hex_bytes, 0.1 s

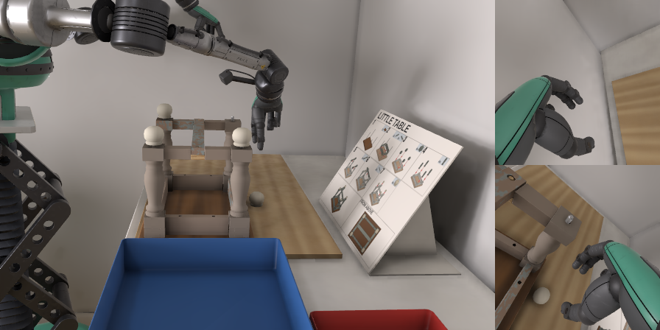R 41 275 1187, 2 100 0, -5 0 100, 53, tips 15 12 124, 24 81 125, 6 81 125, -9 40 66, -21 39 60. L -130 66 1669, 0 100 0, -90 0 -43, 53, tips 15 -12 125, 24 -80 126, 6 -81 126, -10 -40 66, -22 -39 60. Base. Camera 459, 1 27 96, 100 -4 0

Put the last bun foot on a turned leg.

8097FF8F6800800800710800800800800800800800800800800800800800800800800800800800800800716800800800800800800800800800800800800800800800800800800
